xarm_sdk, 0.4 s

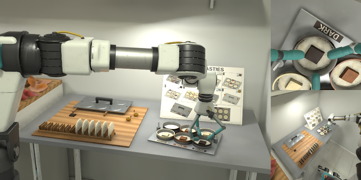R 334 -747 775, 0 0 -100, 42 91 0, 43, tips 0 -28 168, 24 14 168, -24 14 168. Base. Camera -831 -408 1421, 95 -4 -32, -3 -100 1
arm.set_servo_cartesian([334.1, -747.1, 775.2, -179.8, 0.2, 154.9])
arm.set_gripper_position(211)
arm.move_thumb(0.0, -28.0, 167.8)
arm.move_index(24.3, 14.1, 167.6)
arm.move_middle(-24.4, 14.0, 167.6)
base.move(0.0, 0.0, 0.0)

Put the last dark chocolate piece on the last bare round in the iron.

arm.set_servo_cartesian([369.9, -675.4, 806.6, -180.0, 0.2, 145.1])
arm.set_gripper_position(225)
arm.move_thumb(0.0, -29.4, 168.0)
arm.move_index(25.7, 14.7, 167.5)
arm.move_middle(-25.7, 14.5, 167.5)
base.move(0.1, 0.0, 0.0)
